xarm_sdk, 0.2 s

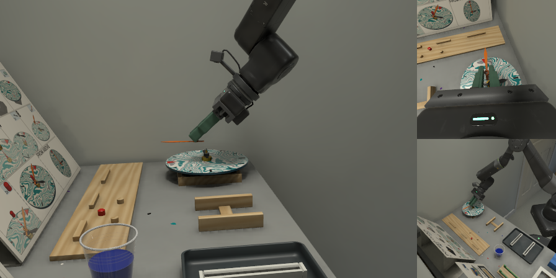R 636 -208 93, 66 32 -68, 45 -89 2, 11. Camera 183 490 275, 51 -83 -23, -86 -51 -3
arm.set_servo_cartesian([636.3, -207.8, 93.0, 178.6, -47.4, 28.0])
arm.set_gripper_position(87)

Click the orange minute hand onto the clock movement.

arm.set_servo_cartesian([622.6, -220.9, 90.0, 179.8, -47.4, 34.6])
arm.set_gripper_position(1)
